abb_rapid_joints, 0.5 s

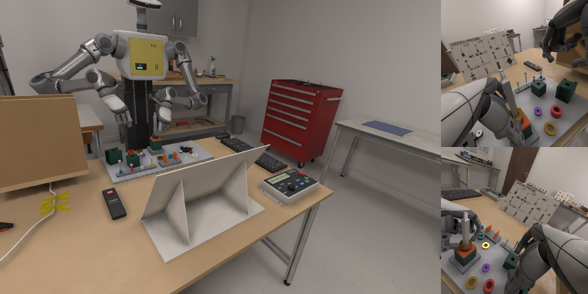R joints 18 56 -26 126 44 -68 44, 570 -276 186, -4 20 -98, 98 20 0, 22, tips 15 24 122, 17 77 124, 7 47 80, -11 43 71. L joints 36 13 -60 103 12 -71 75, 561 -132 116, -7 -38 -92, -98 18 0, 18, tips 16 -27 123, 18 -74 123, 7 -49 68, -11 -46 60. Torso joints 720. Base. Camera 1585 -525 557, -70 58 -42, 60 80 10
T_ROB_R: MoveAbsJ [17.8,55.7,-26.2,126.0,44.3,-68.4,44.3], vmax, fine, tool0;
T_ROB_R: g_MoveTo 21.8;
T_ROB_R: Set_thumb [15.3,23.9,122.3];
T_ROB_R: Set_index [17.0,76.8,123.9];
T_ROB_R: Set_middle [6.9,46.9,80.1];
T_ROB_R: Set_ring [-10.9,43.2,71.3];
T_ROB_L: MoveAbsJ [35.7,12.9,-59.7,103.3,11.6,-71.2,74.9], vmax, fine, tool0;
T_ROB_L: g_MoveTo 17.9;
T_ROB_L: Set_thumb [15.8,-27.1,122.5];
T_ROB_L: Set_index [17.7,-73.5,123.5];
T_ROB_L: Set_middle [6.7,-48.9,67.6];
T_ROB_L: Set_ring [-10.7,-46.3,60.2];
Set_torso [720.3];
Set_base [0.0,0.0,0.0];

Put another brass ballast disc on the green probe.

T_ROB_R: MoveAbsJ [15.6,51.1,-36.4,121.0,39.3,-59.5,29.4], vmax, fine, tool0;
T_ROB_R: Set_thumb [15.6,23.9,122.3];
T_ROB_R: Set_index [16.8,76.8,123.9];
T_ROB_R: Set_middle [6.9,46.8,79.7];
T_ROB_R: Set_ring [-11.0,43.2,71.4];
T_ROB_L: MoveAbsJ [34.9,18.6,-56.2,109.5,15.4,-73.0,72.8], vmax, fine, tool0;
T_ROB_L: g_MoveTo 23.2;
T_ROB_L: Set_thumb [14.8,-23.1,122.5];
T_ROB_L: Set_index [16.7,-77.5,123.5];
T_ROB_L: Set_middle [6.7,-47.9,73.6];
T_ROB_L: Set_ring [-10.7,-45.3,66.2];
Set_base [0.0,0.1,0.0];
